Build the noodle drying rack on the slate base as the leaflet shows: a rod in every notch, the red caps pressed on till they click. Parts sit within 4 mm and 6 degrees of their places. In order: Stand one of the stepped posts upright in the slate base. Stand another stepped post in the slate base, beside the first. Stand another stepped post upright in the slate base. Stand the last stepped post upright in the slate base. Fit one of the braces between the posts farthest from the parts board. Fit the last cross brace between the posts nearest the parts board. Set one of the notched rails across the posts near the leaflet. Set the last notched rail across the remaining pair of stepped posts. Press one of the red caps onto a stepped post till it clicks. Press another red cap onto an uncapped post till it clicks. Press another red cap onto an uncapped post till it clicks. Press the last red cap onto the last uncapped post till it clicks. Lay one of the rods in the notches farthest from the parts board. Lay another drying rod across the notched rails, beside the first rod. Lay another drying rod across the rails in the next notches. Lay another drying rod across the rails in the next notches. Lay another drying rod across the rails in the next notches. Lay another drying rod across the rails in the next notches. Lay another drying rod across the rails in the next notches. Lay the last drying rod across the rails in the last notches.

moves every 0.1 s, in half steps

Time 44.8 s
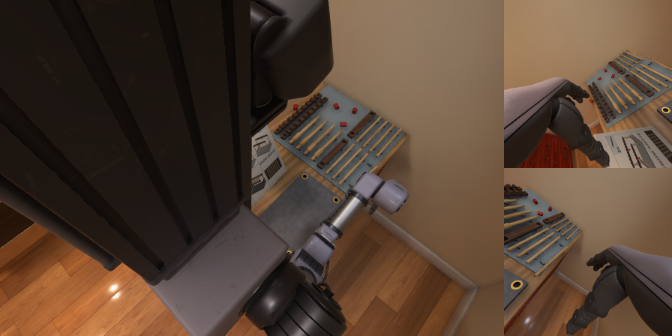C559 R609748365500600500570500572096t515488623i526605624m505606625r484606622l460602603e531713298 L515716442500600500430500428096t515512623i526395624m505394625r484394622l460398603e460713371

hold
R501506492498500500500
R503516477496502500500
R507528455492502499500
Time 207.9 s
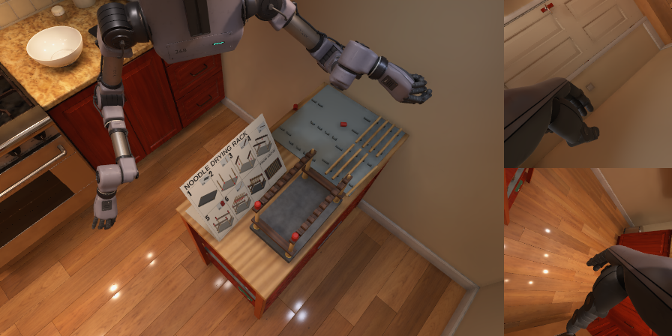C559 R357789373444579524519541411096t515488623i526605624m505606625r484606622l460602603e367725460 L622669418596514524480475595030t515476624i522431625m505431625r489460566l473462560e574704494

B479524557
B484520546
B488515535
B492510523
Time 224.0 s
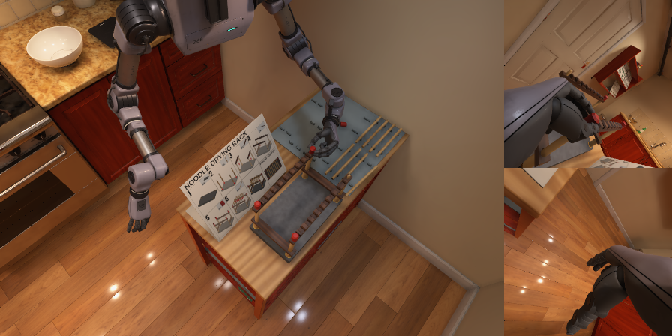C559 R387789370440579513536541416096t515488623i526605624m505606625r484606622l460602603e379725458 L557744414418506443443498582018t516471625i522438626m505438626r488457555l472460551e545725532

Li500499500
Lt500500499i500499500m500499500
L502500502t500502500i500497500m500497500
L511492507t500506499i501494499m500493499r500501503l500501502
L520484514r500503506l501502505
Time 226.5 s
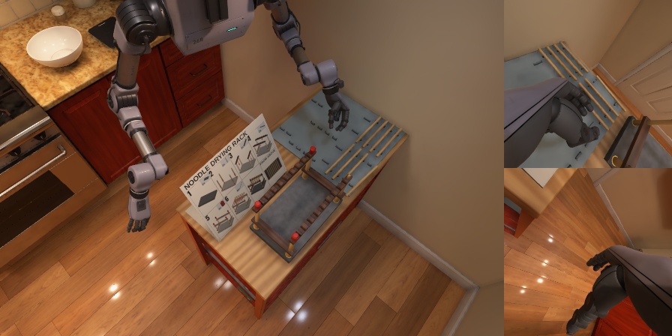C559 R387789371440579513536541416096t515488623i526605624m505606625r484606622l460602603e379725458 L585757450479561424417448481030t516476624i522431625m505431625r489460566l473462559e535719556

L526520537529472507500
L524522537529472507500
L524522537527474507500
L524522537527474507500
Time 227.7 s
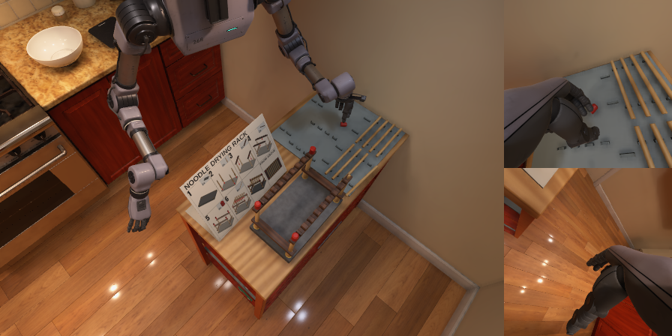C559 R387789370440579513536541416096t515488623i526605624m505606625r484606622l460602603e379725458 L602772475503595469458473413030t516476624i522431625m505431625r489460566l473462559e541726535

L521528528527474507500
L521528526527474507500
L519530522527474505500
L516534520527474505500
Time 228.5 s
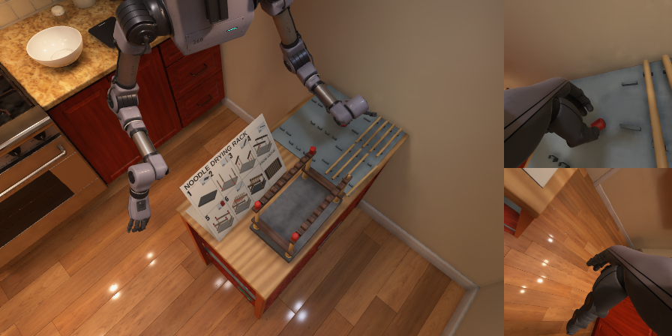C559 R387789370440579513536541416096t515488623i526605624m505606625r484606622l460602603e379725458 L608786484499600500488500401030t516476624i522431625m505431625r489460566l473462559e546727514

L500516500
hold
hold
L500500500
L500504500
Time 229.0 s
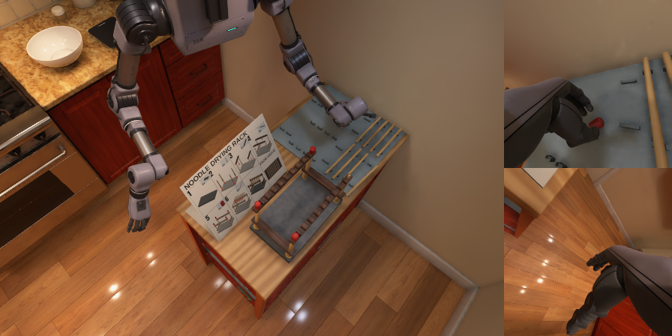C559 R387789370440579513536541416096t515488623i526605624m505606625r484606622l460602603e379725458 L608787484500600500488500401030t516476624i522431625m505431625r489460566l473462559e546727513

L500516500502498498500
L500528500
L500534498
L500532500
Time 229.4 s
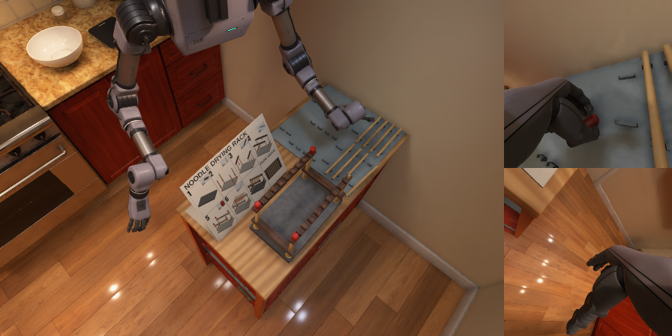C559 R387789370440579513536541416096t515488623i526605624m505606625r484606622l460602603e379725458 L608793483500600501489501401030t516476624i522431625m505431625r489460566l473462559e545728511

L498518500
hold
L500500500
hold
Lt499499500m500501500
Lt499496500i500504500m500504500
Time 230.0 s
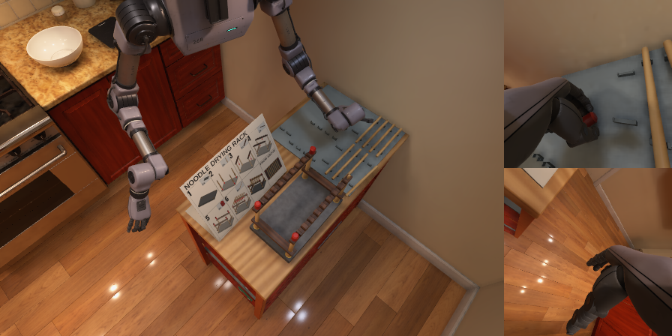C559 R387789370440579513536541416096t515488623i526605624m505606625r484606622l460602603e379725458 L608795483501600500489500401029t515475624i522431625m505431625r489460566l473462559e544728510

hold
Lt500496500m500505500
Lt500497500i500504500m500505500
Lt500497500i500504500
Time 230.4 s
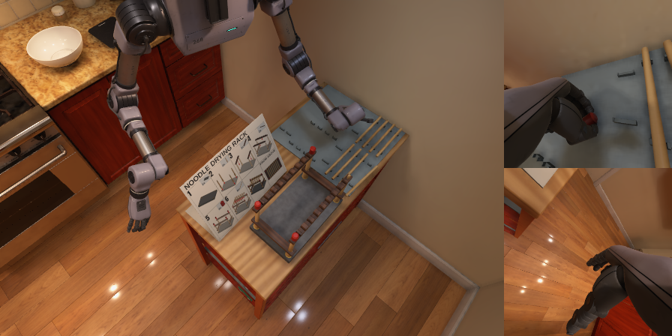C559 R387789370440579513536541416096t515488623i526605624m505606625r484606622l460602603e379725458 L608795483501600500489500401020t515471624i522436625m505437625r489460566l473462559e544728510

Lt500497500m500505500
Lt501500500i500499500m500501500
Lt501488497i500505499m500505498r500500499l500500499
Lt503476491i499511496m500510494r500500497l500500497
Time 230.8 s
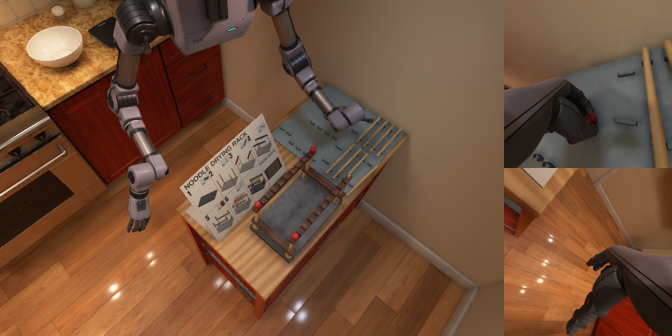C559 R387789370440579513536541416096t515488623i526605624m505606625r484606622l460602603e379725458 L608795483501600500489500401017t515470624i522437625m505439625r489460565l473462559e544728510

L500498500t503469487i499515495m500514493
L500482500i499515494r500500497
L500468500i499516494m500515493r500500497l500500498
L500470500498502498500t503471488l500500498
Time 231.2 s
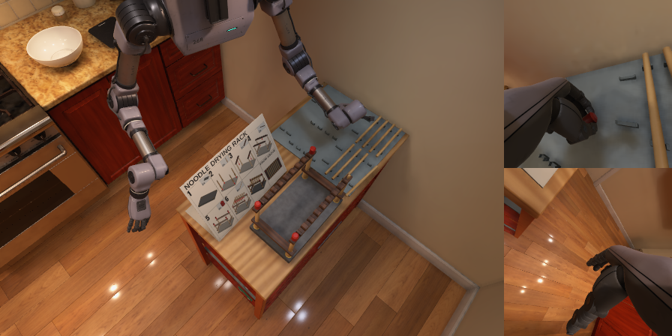C559 R387789370440579513536541416096t515488623i526605624m505606625r484606622l460602603e379725458 L608791483501600500489500401015t515468624i522438625m505439625r489460562l473462556e545728512

L500478498494506499500r500500497l500500498
L497482492487512495500r500499497l500499498
L496482486481518492500
L492480479475524493500r500499498l500499498
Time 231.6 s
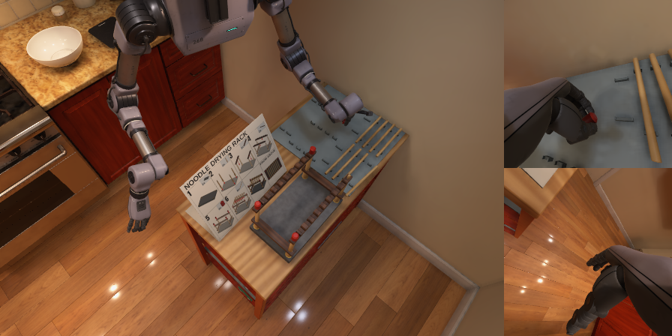C559 R387789370440579513536541416096t515488623i526605624m505606625r484606622l460602603e379725458 L607786481504599488478490403015t514468624i522438625m505439625r488459558l473462553e543728519

L491476471475526493500
L490472467475526491500r500499498l500499498
L490474465473524491500
L490474463473524491500
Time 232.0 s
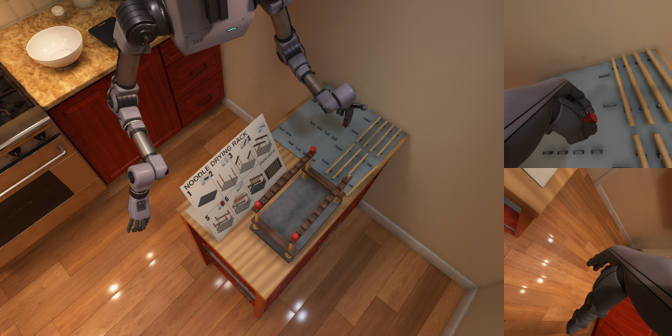C559 R387789371440579513536541416096t515488623i526605624m505606625r484606622l460602603e379725458 L605780473507595468459474413015t514468624i522438625m505439625r488458556l472461551e539728528

L491474461475524491500
L491474461475526491500
L489472461473526491500
L489472459473526491500
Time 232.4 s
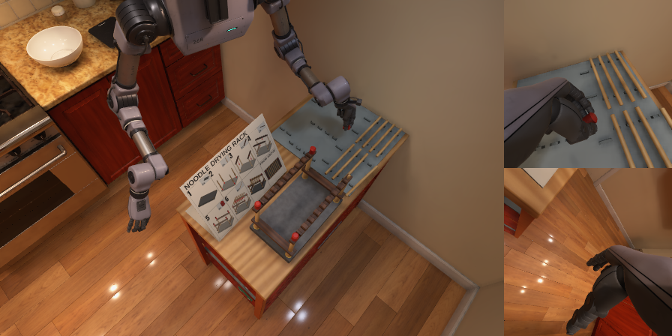C559 R387789371440579513536541416096t515488623i526605624m505606625r484606622l460602603e379725458 L603773463505586449441462429015t514468624i522438625m505439625r488458556l472461551e537727535

L491474457475524491500
L491474457475524491500
L491472457473526491500
L491472457473526491500
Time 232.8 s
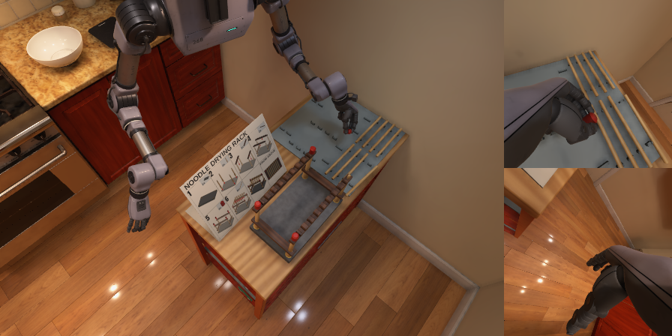C559 R387789371440579513536541416096t515488623i526605624m505606625r484606622l460602603e379725458 L600767452499574433426454450015t514468624i522438625m505439625r488458556l472461551e536726540

L491472455473526491500
L491474455475524491500
L491474453475524491500
L491472453473526491500
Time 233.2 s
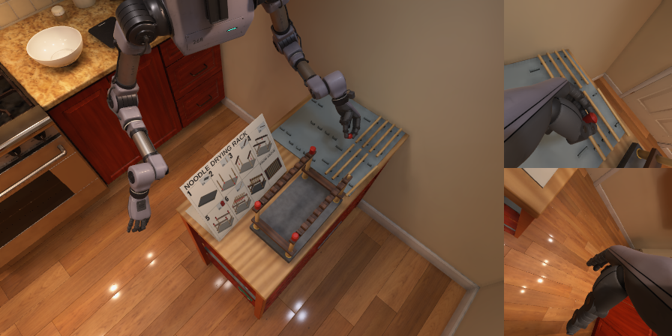C559 R387789370440579513536541416096t515488623i526605624m505606625r484606622l460602603e379725458 L598760441490560421416453475015t514468624i522438625m505439625r488458556l472461551e536725542

L493472453473526491500
L493474453475524491500
L492474449475524491500
L490474449475526491500
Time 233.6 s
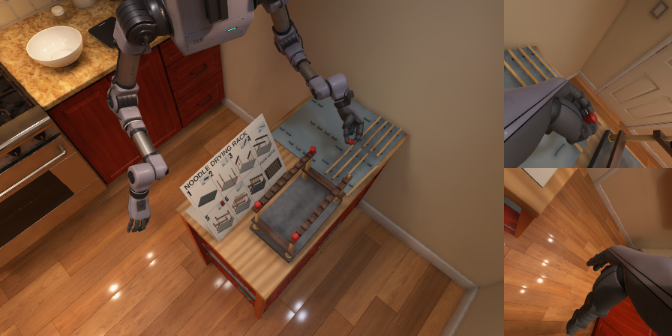C559 R387789370440579513536541416096t515488623i526605624m505606625r484606622l460602603e379725458 L595754430477545414410456501015t514468624i522438625m505439625r488458556l472461551e537725541

L492472449475526491500
L492472449475524491500
L492474447475524491500
L492474447475526491500
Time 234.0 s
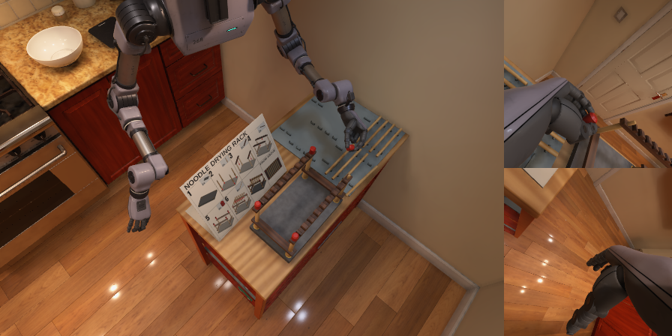C559 R387789370440579513536541416096t515488623i526605624m505606625r484606622l460602603e379725458 L592747418463530412410466526015t514468624i522438625m505439625r488458556l472461551e540726536

L492474447475526493500
L491472443475526493500
L491474441475526491500
L491474441475526491500
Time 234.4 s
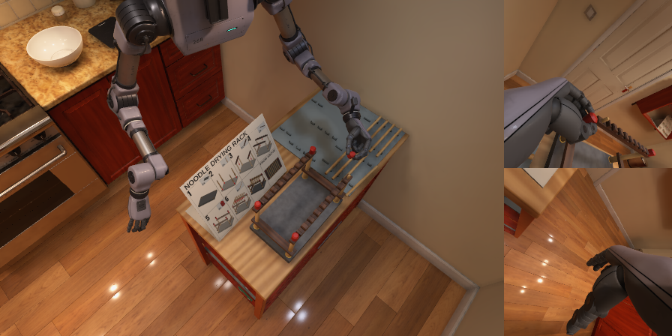C559 R387789370440579513536541416096t515488623i526605624m505606625r484606622l460602603e379725458 L590741405448516416415479549015t514468624i522438625m505439625r488458556l472461551e546726527

L491472441475526491500t505470487m500514494r500499500l500499500
L491474441477524491500
L489474441477524493500
L490478451483518494500
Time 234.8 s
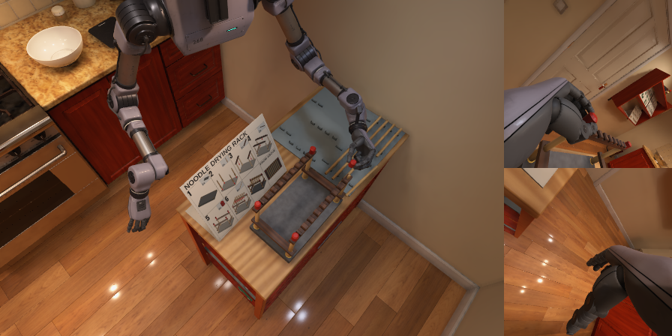C559 R387789370440579513536541416096t515488623i526605624m505606625r484606622l460602603e379725458 L587734393435505424424494565015t515468624i522438625m505439625r488457556l472460551e553724515

L493486460489512495500
L492498469
L493506475
L496516484
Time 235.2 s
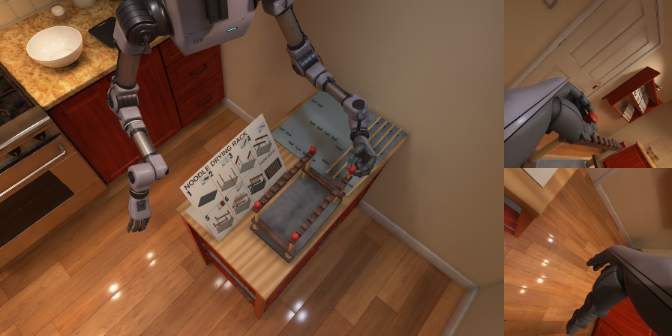C559 R387789370440579513536541416096t515488623i526605624m505606625r484606622l460602603e379725458 L585734387432504427427497568015t515468624i522438625m505439625r488457556l472460551e553723506

L499520494
L500514500
L500506502
hold
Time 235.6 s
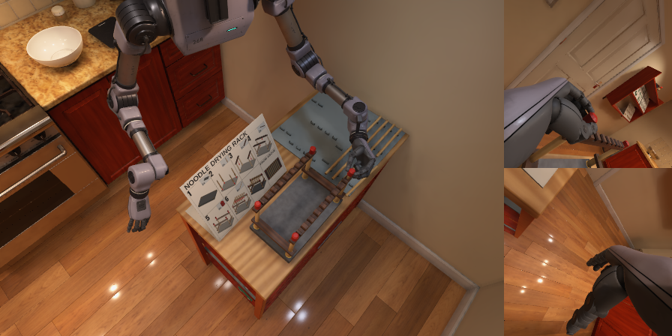C559 R387789370440579513536541416096t515488623i526605624m505606625r484606622l460602603e379725458 L585737386432504427427497568015t515468624i522438625m505439625r488457556l472460551e553723504

hold
L500500500496500496500
L500500500493500493500
L500502500493500493500
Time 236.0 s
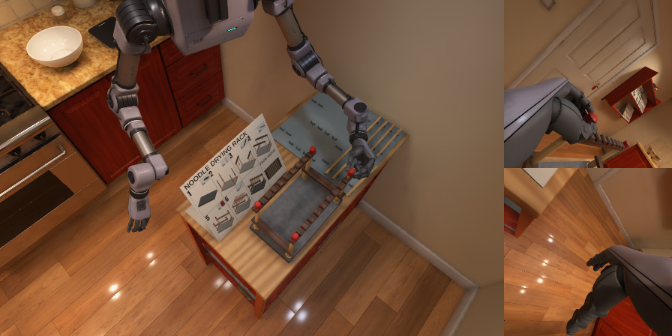C559 R387789370440579513536541416096t515488623i526605624m505606625r484606622l460602603e379725458 L585737386432504427427502568015t515468624i522438625m505439625r488457556l472460551e553723504

L500502500493500495500
L500500500496500496500
hold
L500500500
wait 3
L498502500
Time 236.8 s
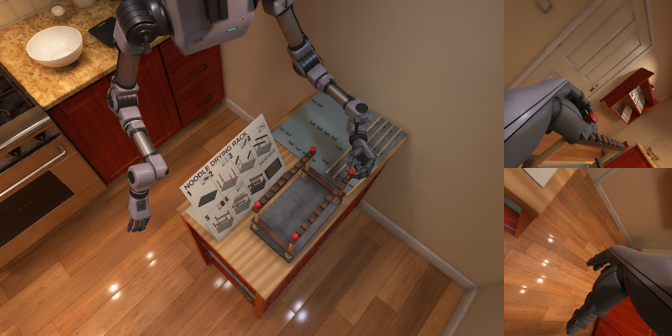C559 R387789370440579513536541416096t515488623i526605624m505606625r484606622l460602603e379725458 L585737386432503426427505568015t515468624i522438625m505439625r488457556l472460551e554723504

L498504500500500502500t503471488
L498506500
L498506498
L500508498
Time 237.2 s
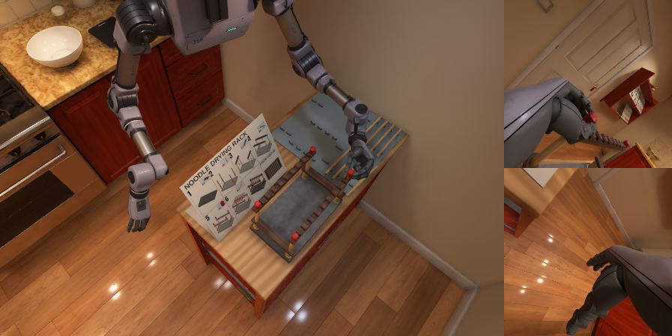C559 R387789370440579513536541416096t515488623i526605624m505606625r484606622l460602603e379725458 L585738386432503426427505568015t514468624i522438625m505439625r488457556l472460551e554723504

L500512500
L500522502
L500528500
L500524500
